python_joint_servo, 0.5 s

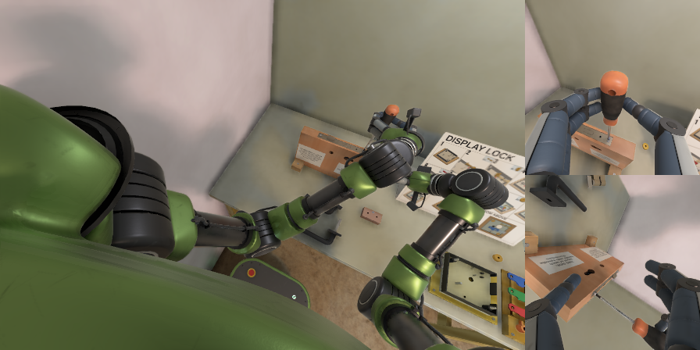R joints 12 13 111 32 -104 -104, 546 -138 233, 6 91 -41, -47 39 79, 90, tips 0 -54 145, 12 53 147, -12 53 146. L joints -43 21 111 -22 -61 119, 630 -89 367, 89 30 -35, 31 -95 -2, 25, tips 0 21 144, 12 -21 146, -12 -21 146. Torso joints 637. Base. Camera 89 28 825, 43 22 -88, 46 -89 0
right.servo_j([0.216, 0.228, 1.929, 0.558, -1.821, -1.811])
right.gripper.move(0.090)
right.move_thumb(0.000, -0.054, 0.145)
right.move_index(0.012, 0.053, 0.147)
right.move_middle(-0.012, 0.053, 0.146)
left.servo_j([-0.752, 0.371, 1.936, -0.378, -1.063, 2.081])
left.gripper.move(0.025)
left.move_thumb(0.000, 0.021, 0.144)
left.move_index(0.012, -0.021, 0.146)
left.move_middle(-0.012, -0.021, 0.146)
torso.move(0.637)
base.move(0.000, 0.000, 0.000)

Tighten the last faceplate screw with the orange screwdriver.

right.servo_j([0.216, 0.232, 1.923, 0.558, -1.820, -1.811])
right.gripper.move(0.089)
right.move_thumb(0.000, -0.055, 0.145)
right.move_middle(-0.012, 0.052, 0.146)
left.servo_j([-0.307, 0.328, 1.990, 0.961, -1.373, 1.116])
left.gripper.move(0.010)
left.move_thumb(0.000, -0.007, 0.130)
left.move_index(0.012, 0.004, 0.134)
left.move_middle(-0.012, 0.003, 0.137)
